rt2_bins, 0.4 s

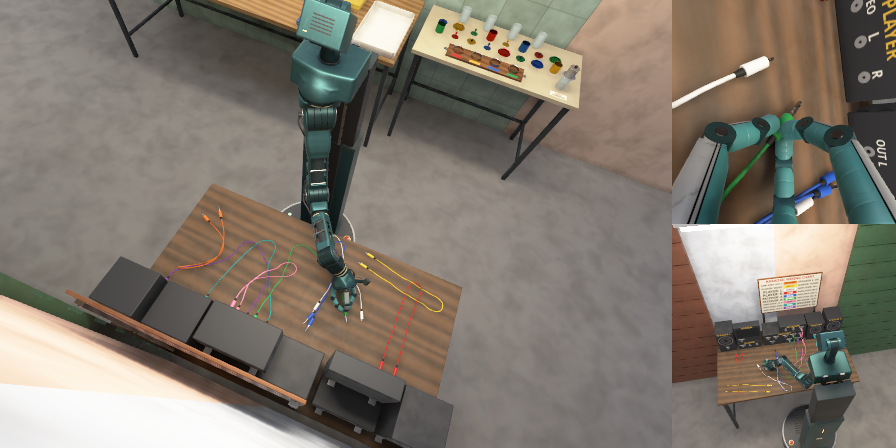R 478 334 26, 65 41 -64, 73 -56 38, 6, tips 0 -14 152, 4 2 148, -13 7 153. Base. Camera 869 305 1374, -47 -10 -88, -39 91 11

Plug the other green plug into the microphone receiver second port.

0 128 128 147 128 128 128 255 128 125 129 131 130 130 124 130 130 128 128 128
